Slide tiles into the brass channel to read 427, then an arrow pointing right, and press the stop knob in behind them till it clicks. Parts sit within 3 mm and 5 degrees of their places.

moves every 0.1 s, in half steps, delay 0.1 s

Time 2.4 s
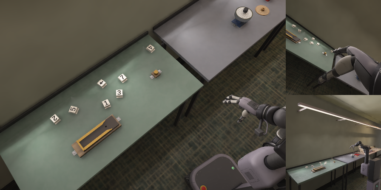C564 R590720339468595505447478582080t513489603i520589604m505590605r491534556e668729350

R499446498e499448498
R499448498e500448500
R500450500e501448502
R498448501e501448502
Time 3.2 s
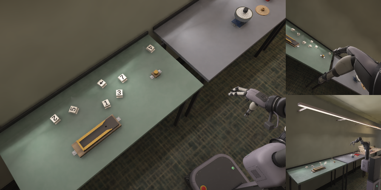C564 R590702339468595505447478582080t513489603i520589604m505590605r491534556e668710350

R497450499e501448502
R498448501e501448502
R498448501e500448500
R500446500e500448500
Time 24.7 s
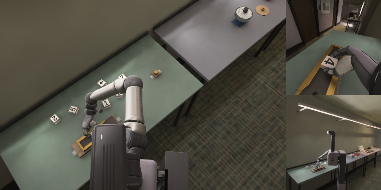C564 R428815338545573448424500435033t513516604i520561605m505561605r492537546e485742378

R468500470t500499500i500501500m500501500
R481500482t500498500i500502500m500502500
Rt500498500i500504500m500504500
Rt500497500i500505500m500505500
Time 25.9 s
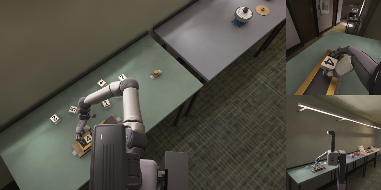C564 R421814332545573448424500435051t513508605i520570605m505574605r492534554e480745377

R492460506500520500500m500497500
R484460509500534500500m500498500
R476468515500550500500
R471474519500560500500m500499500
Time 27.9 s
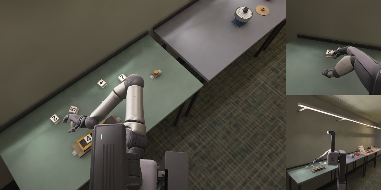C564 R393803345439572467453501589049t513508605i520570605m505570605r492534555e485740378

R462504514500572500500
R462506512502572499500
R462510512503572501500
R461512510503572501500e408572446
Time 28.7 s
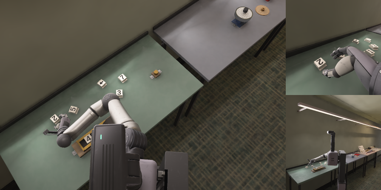C564 R379806352434572523533501594049t513508605i520570605m505570605r492534555e455765364

R473528507502548499500
R483522505502532499500
R493512503501516502500
hold
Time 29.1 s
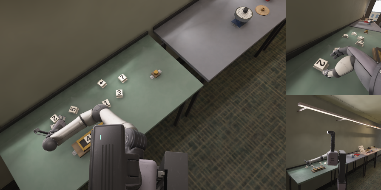C564 R373813354448572545565500576049t513508605i520570605m505570605r492534555e444771352

R502500499500502500500
R501498497
R501498497500500500500
R499498498
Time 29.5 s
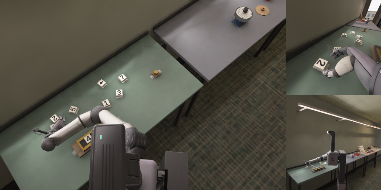C564 R373814355449572547567500574049t513508605i520570605m505570605r492534555e443771351

R497504503
R493512509
R486524519
R480534526
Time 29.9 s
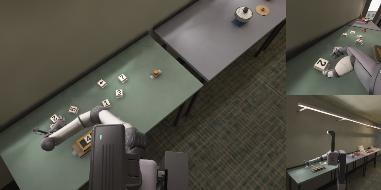C564 R372814355449572547567500574049t513508605i520570605m505570605r492534555e443771350

R477536527
R477534523
R483524516
R489514509t500504500i500496500m500496500
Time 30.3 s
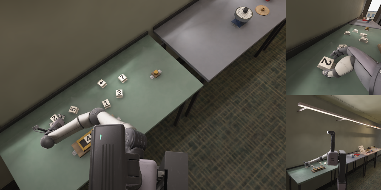C564 R368821360449572547567500574049t513508605i520570605m505570605r492534555e442772348

R495506504t500512500i500489500m500488500
R498502501t500505500i500495500m500494500
Rt500505499i499497499
Rt500510498i499496499m500497499r500500498
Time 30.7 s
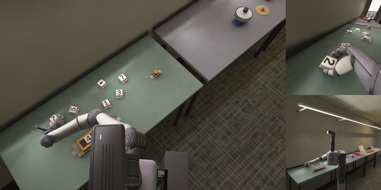C564 R367823362449572547567500574036t513515605i520563605m505563605r492534555e441772346

Rt501517497i499492499m500493498
Rr500500497
Rt501516497i499491499m500491498
Ri499490498m500490497r500500498
Rr500500498
Rt501516496r500500498
R502498499
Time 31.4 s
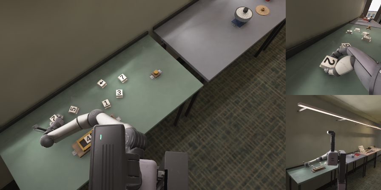C564 R366823361449572546567500574033t513517605i520562605m506562605r492534551e440772346

Rt501517496m499492498r500500498
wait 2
R502490499r500501498
R502478499
R501458497
R501444497
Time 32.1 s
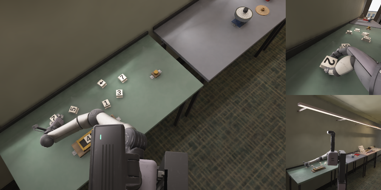C564 R367822362449572546567500574033t513516604i520562605m505562605r492535548e441772347

R501446497
R502456499
R502474499
hold
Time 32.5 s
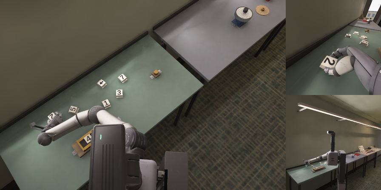C564 R367814362448572546567500574033t513516604i520562605m505562605r492535547e441769350

hold
hold
B499500500
B491499500
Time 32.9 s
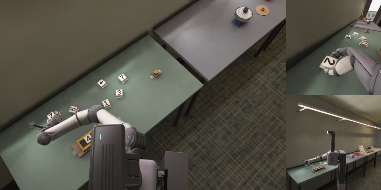C564 R367812362449572546567500574033t513516604i520562605m505562605r492535547e441768350

B476497500
B461494500
B451493500
B447493500
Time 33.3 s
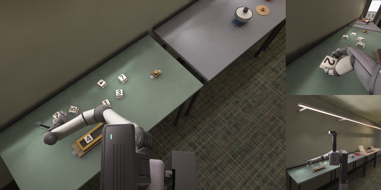C564 R375813362449572547567500574033t513516604i520562605m505562605r492535547e450768351

B451494500
B462495500
B478497499
hold
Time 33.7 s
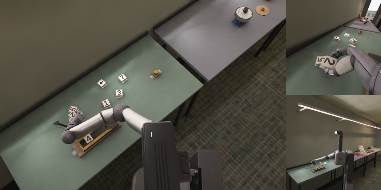C564 R398811364448572547567501574033t513516604i520562605m505562605r492535547e470768353

hold
hold
hold
hold
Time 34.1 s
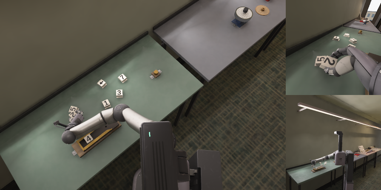C564 R397812364449572547567500574033t513516604i520562605m505562605r492535547e472768353

hold
hold
hold
R506494498500494500500
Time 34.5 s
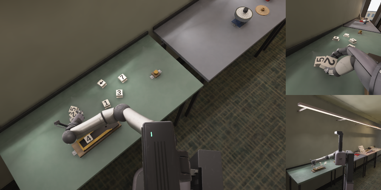C564 R398812364449572547567500574033t513516604i520562605m505562605r492535547e472768353

R512486497500484500500
R523478499500468500500
R532470498500454500500
R539468499500442500500
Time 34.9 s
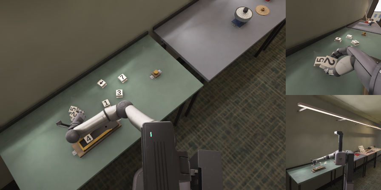C564 R400810364443572540558500581033t513516604i520562605m505562605r492535547e475767357

R545468498500436500500
R547474498500432500500
R546478496500430500500
R544484497500430500500
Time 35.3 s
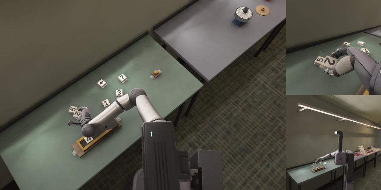C564 R407805364432572516523500597033t513516604i520562605m505562605r492535547e490759371

R542488497500430500500
R542492497500430500500
R542494497500428500500
R542496497500428500500
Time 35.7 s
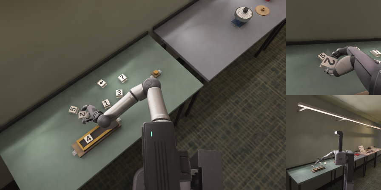C564 R414803363432572487481500598033t513516604i520562605m505562605r492535547e507747379

R542496497500430500500
R540498496500430500500
R538498497500430500500
R535498496500428500500
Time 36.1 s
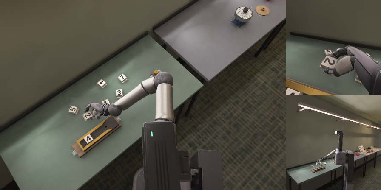C564 R422803362443572460442499581033t513516604i520562605m505562605r492535547e521736381

R537498495497428499500
R537498495497430499500
R537498495499430498500e506498500
R536500493500430500500e498510501
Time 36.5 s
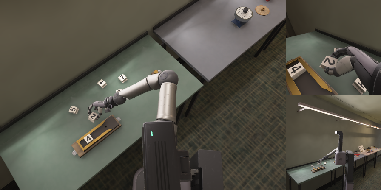C564 R429803361465572440413500550033t513516604i520562605m505562605r492535547e526731380

R538502493500428500500
R537504491500428500500
R535504490499428498500
R535506490499430498500
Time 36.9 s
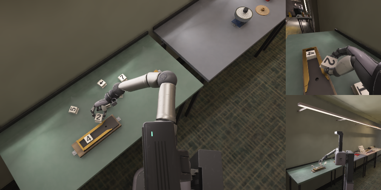C564 R436803360494572431400499509033t513516604i520562605m505562605r492535547e525733380

R535508490499430498500
R537512489500430500500
R535516490500430500500
R535518490500434500500
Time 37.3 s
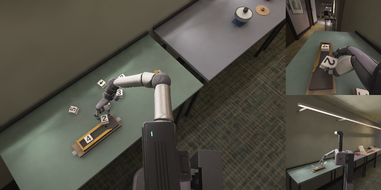C564 R443805359519572434404500472033t513516604i520562605m505562605r492535547e518738381

R530520489499440498500
R525518492499454498500
R517512493500468500500
R509506496500482500500
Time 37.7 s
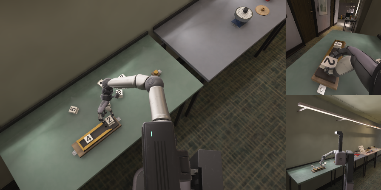C564 R449809358544572446422500437033t513516604i520562605m505562605r492535547e510744380

hold
hold
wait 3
R498498496
hold
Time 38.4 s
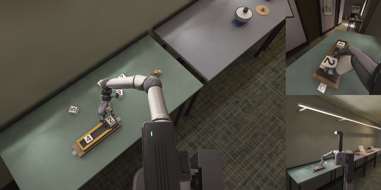C564 R450809358547572448426500433033t513516604i520562605m505562605r492535547e508746379

hold
hold
R499508498
R498516496
R498526494499502498500
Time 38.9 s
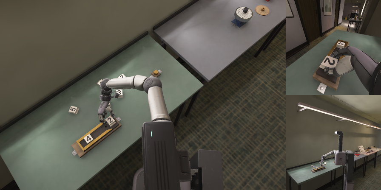C564 R450809358547572448426500433033t513516604i520562605m505562605r492535547e508746379

R497528493
R490524487
R481514480
R471504473
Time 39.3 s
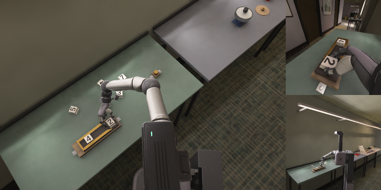C564 R449814357547571447425500434033t513516604i520562605m505562605r492535547e506748379

R462500466500500500500
R458500461
R452500457
R451500456e470524486
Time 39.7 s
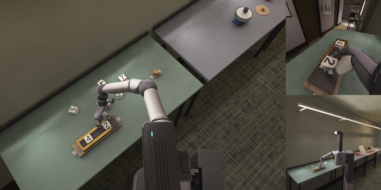C564 R443815352547571447425500434033t513516604i520562605m505562605r492535547e502750377

R448500453e465522484
R447500451e460526482
R448500453500500500500t501513498i500494499m500494499r500501500e457518481
R458500461t500504500i500498500m500498500
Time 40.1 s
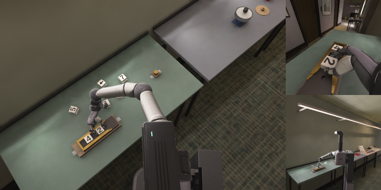C564 R434815344547571447425500434033t513516604i520562605m505562605r492535547e496754375

R471500471t500499500i500501500m500501500r500499500
R484500483t500498500i500502500m500502500r500499500
Rt500498500i500504500m500504500
Rt500497500i500505500m500505500
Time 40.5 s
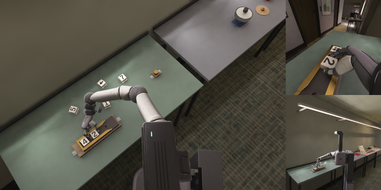C564 R428815338547571447425500434036t513514605i520563605m505563605r492535547e491756372

Rt499494500i500506500m500508500r500499504
Rt499495500m500508500
Rm500507500r500499505
R501496497t500499500r500500505
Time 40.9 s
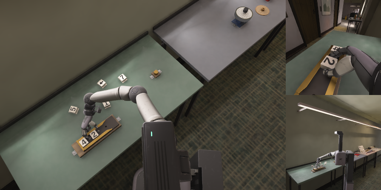C564 R428815338547571447425500434047t513509605i520569605m506569605r492534550e491756372

R499492498
R499482498
R500470500500504500500r500500501
R506460510500512500500
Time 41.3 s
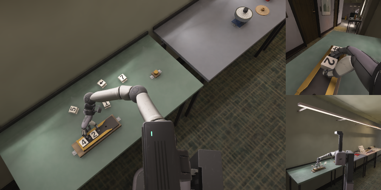C564 R428814338547571447425500434050t513508605i520570605m505572605r492534555e491755372

R515458526500526500500m500499500
R524462542500540500500m500497500
R533470558500556500500
R537476567500566500500m500498500
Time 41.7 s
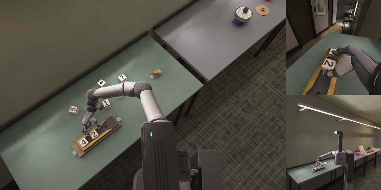C564 R430808342540571442417500444050t513508605i520570605m505573605r492534555e499750377

R541482572500570500500
R541486572502572499500
R540488570502572499500
R540492570502572499500
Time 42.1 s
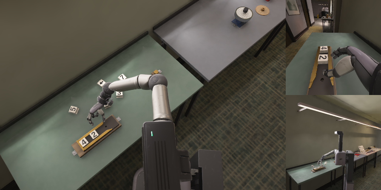C564 R435804354513571431402500482049t513508605i520570605m505571605r492534555e516739381

R540494570501572502500
R540496570501572502500e565452485
R539496568500572500500e567466483
R539498568501572497500
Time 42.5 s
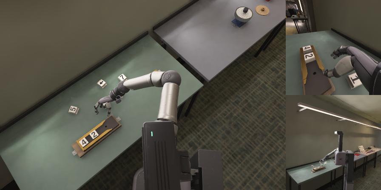C564 R441803367482571432403499526049t513508605i520570605m505571605r492534555e530730379

R539498566502572499500
R538500564502572499500
R537500563500572500500
R537500563500572500500
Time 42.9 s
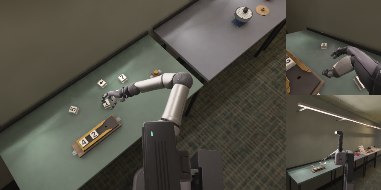C564 R447803380455572447423500564049t513508605i520570605m505571605r492534555e543728376

R537500563500572500500
R535500563501572497500
R533500564501572497500
R533502564501572497500
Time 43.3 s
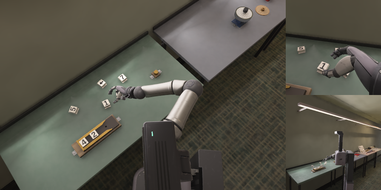C564 R453803392437572471458500591049t513508605i520570605m505571605r492534555e555737370

R533502562500572500500
R532504565502572499500
R531508563502572499500
R529512564501572497500
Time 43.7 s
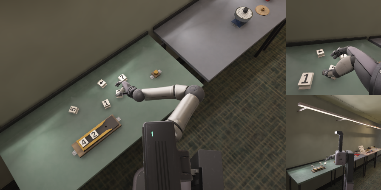C564 R458804404431572500500501600049t513508605i520570605m505571605r492534555e557745368

R529518564499572498500
R529524564499572498500
R529532564501570497500
R526534556501564497500e430512529
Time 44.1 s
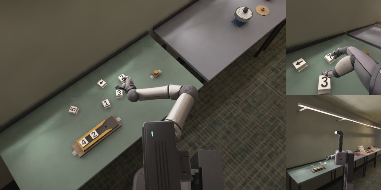C564 R464807417438573529543501590049t513508605i520570605m505571605r492534555e550749372

R519530546502554499500
R514522533502538499500
hold
R504504505500508500500
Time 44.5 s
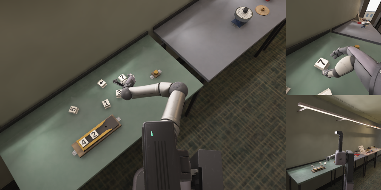C564 R468812427451573548570500571049t513508605i520570605m505571605r492534555e539750376

hold
hold
hold
R494504502499500498500
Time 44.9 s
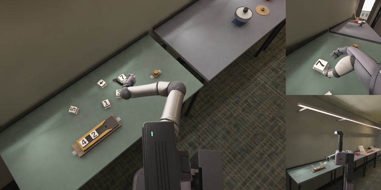C564 R469813428453573550573500568049t513508605i520570605m505571605r492534555e538750376

R490512508
R481526517
R475536523
R474540526
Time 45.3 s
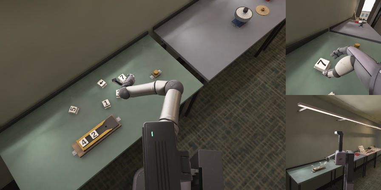C564 R467816430454573550573500568049t513508605i520570605m505571605r492534555e534749377

R478536525
R484522518
R489512511t500503500i500496500m500496500
R495504504t500511500i500489500m500488500
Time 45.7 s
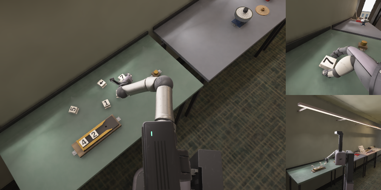C564 R463822434454573550573500568049t513508605i520570605m505571605r492534555e522744380

R498502501
Rt500509500i500495500m500495500
Rt500502499
Rt500509498i499497499m500497499r500500499
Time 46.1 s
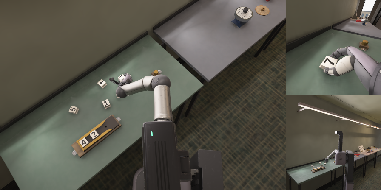C564 R462823434454573550573500568035t513515605i520562605m505563605r492534555e518742380

Rt501515497i499493499m500493498r500500497
Rt501517496i499492498m500492497
Rt501518496i499490498m499491497
R499492498r500500498
R499484498r500500498
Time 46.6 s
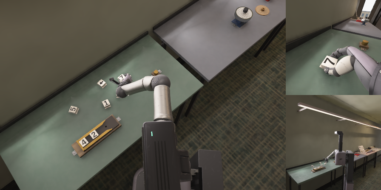C564 R462823434454573550573500568033t513516604i520561605m505562605r492534552e518742380

R498468494m500491498r500500498
R498456486
R495452463r500500498
R492458438
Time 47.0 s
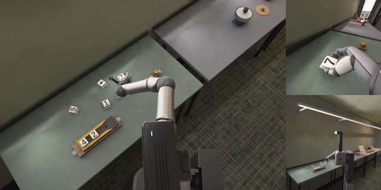C564 R462818433454574549573500568033t513516604i520561605m505562605r492534550e524745380

R485470407500502500500
R482482384r500501499
R478490370
R478492366
